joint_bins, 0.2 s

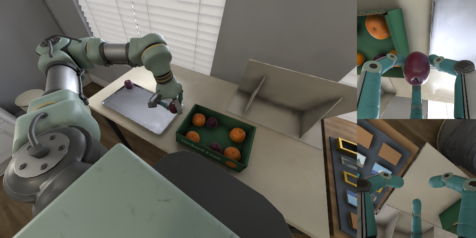R joints 122 67 -117 126 -111 104 103, 371 -331 148, 0 0 -100, -17 99 0, 48, tips 0 -32 132, 28 16 133, -27 16 133. L joints 91 69 -85 135 -122 99 157, 386 275 122, 19 -14 -97, -50 84 -22, 40, tips 0 31 146, 26 -15 146, -20 -11 145. Torso joints 258. Base. Head 36 52. Camera 85 44 527, 50 36 -79, 58 -81 0

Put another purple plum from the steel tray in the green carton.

129 128 127 128 128 128 128 87 128 128 128 128 128 128 128 128 128 126 102 131 131 117 127 159 45 128 128 128 128 128 128 127 127 128 128 128 128 128 128 128
